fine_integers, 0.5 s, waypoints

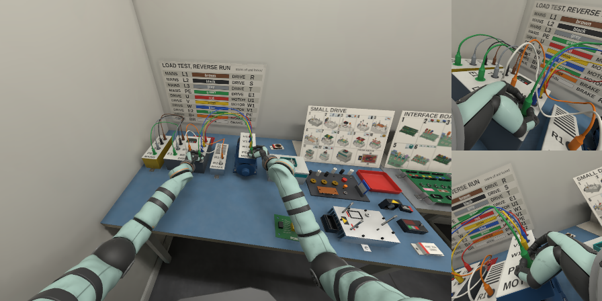R 630 -185 146, 59 70 -40, 77 -64 2, 0, tips 19 31 88, 16 49 92, 6 38 53. L 690 36 90, 55 -73 -41, -80 -60 1, 0, tips 19 -31 89, 16 -48 90, 5 -38 52. Base. Head -7 36. Camera 126 -11 603, 75 -10 -66, -12 -99 1
62967,-18493,14624,-20833,-9901,-13769,0,1855,3080,8823,1556,4863,9160,570,3788,5298,68963,3565,8977,20511,-10095,13253,0,1899,-3143,8877,1609,-4770,9015,530,-3760,5231,0,0,0,-1206,6204

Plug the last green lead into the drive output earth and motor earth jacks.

63004,-18666,14920,-20895,-9804,-13655,351,1810,2727,8900,1486,4991,9208,572,3786,5307,68829,3874,9198,20573,-9967,13163,242,1868,-2801,8878,1557,-4932,9010,549,-3720,5307,-7,4,2,-1203,6206
